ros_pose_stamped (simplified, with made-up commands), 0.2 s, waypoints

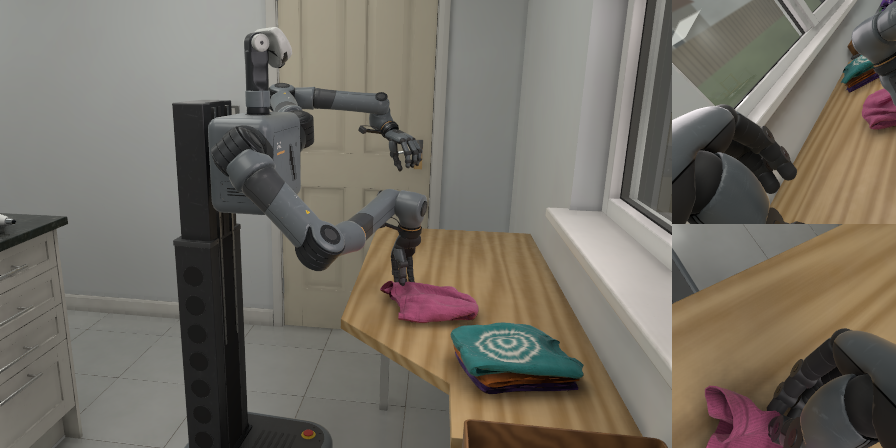R 446 45 45, 16 -39 -91, -33 84 -42, 0, tips 18 45 120, 25 59 124, 6 59 124, -13 53 121. L 391 452 307, 25 -23 -94, -69 64 -34, 35, tips 16 -21 124, 26 -73 125, 6 -73 125, -15 -73 121. Base. Camera 626 -1461 614, -23 94 -26, 97 24 0
right_pose: {position: {x: 0.4460, y: 0.0452, z: 0.0446}, orientation: {x: -0.182, y: 0.959, z: -0.213, w: 0.042}}
right_gripper: {position: 0.0000}
right_thumb: {thumb_x: 0.0178, thumb_y: 0.0446, thumb_z: 0.1203}
right_index: {index_x: 0.0246, index_y: 0.0590, index_z: 0.1245}
right_middle: {middle_x: 0.0056, middle_y: 0.0588, middle_z: 0.1245}
right_ring: {ring_x: -0.0131, ring_y: 0.0525, ring_z: 0.1209}
left_pose: {position: {x: 0.3914, y: 0.4524, z: 0.3074}, orientation: {x: -0.395, y: 0.902, z: -0.158, w: 0.070}}
left_gripper: {position: 0.0353}
left_thumb: {thumb_x: 0.0164, thumb_y: -0.0211, thumb_z: 0.1236}
left_index: {index_x: 0.0259, index_y: -0.0731, index_z: 0.1247}
left_middle: {middle_x: 0.0056, middle_y: -0.0727, middle_z: 0.1245}
left_ring: {ring_x: -0.0149, ring_y: -0.0733, ring_z: 0.1209}
base: {forward: 0.0000, left: 0.0000, turn_left: 0.000}

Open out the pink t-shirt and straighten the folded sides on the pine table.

right_pose: {position: {x: 0.4545, y: 0.0415, z: 0.0375}, orientation: {x: -0.182, y: 0.960, z: -0.210, w: 0.042}}
right_thumb: {thumb_x: 0.0220, thumb_y: 0.0722, thumb_z: 0.1037}
right_index: {index_x: 0.0227, index_y: 0.0371, index_z: 0.1143}
right_middle: {middle_x: 0.0056, middle_y: 0.0466, middle_z: 0.1184}
right_ring: {ring_x: -0.0133, ring_y: 0.0541, ring_z: 0.1204}
left_pose: {position: {x: 0.3914, y: 0.4522, z: 0.3075}, orientation: {x: -0.394, y: 0.903, z: -0.156, w: 0.071}}
left_gripper: {position: 0.0346}
left_thumb: {thumb_x: 0.0165, thumb_y: -0.0212, thumb_z: 0.1237}
left_index: {index_x: 0.0257, index_y: -0.0726, index_z: 0.1247}
left_middle: {middle_x: 0.0056, middle_y: -0.0713, middle_z: 0.1245}
left_ring: {ring_x: -0.0148, ring_y: -0.0732, ring_z: 0.1209}
base: {forward: 0.0004, left: 0.0000, turn_left: 0.000}
